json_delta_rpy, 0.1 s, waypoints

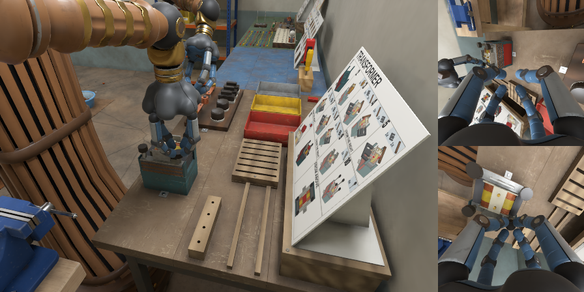R 515 -101 161, 0 0 -100, 95 -31 0, 21, tips 0 -20 179, 20 0 179, 0 20 179, -20 0 179. L 442 173 205, 6 -70 -71, -75 44 -50, 35, tips 0 28 179, 27 0 179, 0 -28 179, -28 0 178. Base. Camera 788 -573 542, -27 77 -58, 95 32 0

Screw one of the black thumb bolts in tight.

{"right": {"position": {"x": 0.2, "y": -0.5, "z": 0.4}, "rotation": {"roll": 0.0, "pitch": 0.1, "yaw": 23.5}, "grip": 0.10, "thumb": {"thumb_x": 0.0, "thumb_y": 0.6, "thumb_z": 0.3}, "index": {"index_x": 0.2, "index_y": -0.1, "index_z": 0.3}, "middle": {"middle_x": 0.3, "middle_y": -0.5, "middle_z": -0.1}, "ring": {"ring_x": 1.0, "ring_y": 0.0, "ring_z": 0.0}}, "left": {"position": {"x": -0.1, "y": 0.5, "z": 0.0}, "rotation": {"roll": -0.6, "pitch": -0.1, "yaw": 0.0}, "thumb": {"thumb_x": 0.0, "thumb_y": -0.2, "thumb_z": 0.0}, "index": {"index_x": 0.8, "index_y": 0.3, "index_z": 0.3}, "middle": {"middle_x": 0.3, "middle_y": -0.1, "middle_z": 0.0}, "ring": {"ring_x": 0.3, "ring_y": -0.1, "ring_z": 0.4}}, "base": {"forward": 0.2, "left": -0.1, "turn_left": 0.0}}
